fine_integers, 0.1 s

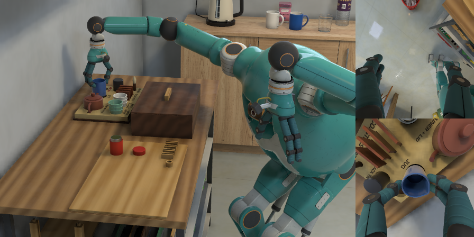R 504 -616 87, 0 0 -100, 98 21 0, 48, tips 0 -32 145, 12 32 147, -12 33 147. L 424 454 243, 0 0 -100, 0 -100 0, 126, tips 0 75 145, 12 -74 147, -12 -74 147. Base. Camera 1255 1493 876, -43 -81 -39, -88 47 0
50421,-61554,8716,-19712,-24420,-44,4784,0,-3233,14546,1152,3234,14651,-1151,3288,14660,42393,45431,24342,31406,-13,-7,12610,0,7514,14545,1151,-7406,14655,-1152,-7406,14654,0,0,0

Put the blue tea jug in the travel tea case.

50462,-61504,8320,-19711,-24431,-53,3292,0,-1891,14281,1152,2136,14451,-1151,2251,14496,42386,45440,24342,31406,-10,-8,12610,0,7515,14544,1151,-7405,14655,-1152,-7406,14655,14,20,0
